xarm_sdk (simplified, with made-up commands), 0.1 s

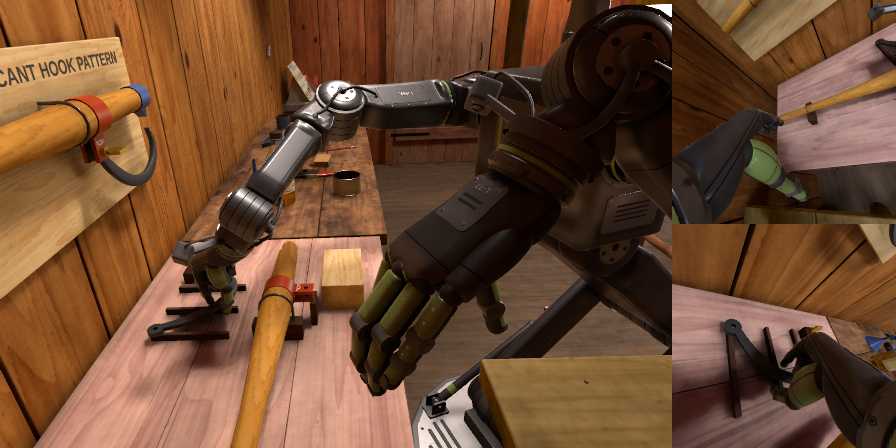R 633 -106 779, 0 0 -100, 52 -85 0, 18, tips 15 23 124, 16 70 125, 6 44 74, -10 40 66, -22 39 60. L 461 335 996, 0 0 -100, -100 0 0, 96, tips 15 12 123, 21 -106 124, 4 -106 125, -13 -107 122, -28 -104 102. Base. Camera 609 573 1232, -26 -86 -43, -95 31 -5
right.set_servo_cartesian([633.0, -105.5, 778.5, 179.9, 0.0, 31.5])
right.set_gripper_position(161)
right.move_thumb(15.0, 23.4, 124.1)
right.move_index(15.5, 69.7, 125.2)
right.move_middle(6.2, 43.5, 74.4)
right.move_ring(-10.2, 40.4, 66.3)
right.move_little(-21.8, 39.3, 59.7)
left.set_servo_cartesian([460.7, 334.7, 995.5, 179.9, -0.1, -90.0])
left.set_gripper_position(850)
left.move_thumb(15.0, 12.0, 123.1)
left.move_index(21.1, -105.7, 124.2)
left.move_middle(4.0, -106.2, 125.3)
left.move_ring(-12.6, -106.9, 121.5)
left.move_little(-28.2, -104.4, 102.2)
base.move(0.0, 0.0, 0.0)

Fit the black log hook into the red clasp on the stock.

right.set_servo_cartesian([633.2, -105.5, 778.8, 179.9, 0.0, 31.5])
right.set_gripper_position(100)
right.move_thumb(15.0, 28.4, 124.1)
right.move_index(14.5, 65.7, 125.2)
right.move_middle(6.1, 43.6, 73.9)
right.move_ring(-10.2, 40.4, 66.5)
right.move_little(-21.5, 39.3, 59.7)
left.set_servo_cartesian([460.8, 334.5, 995.5, 179.8, -0.1, -90.0])
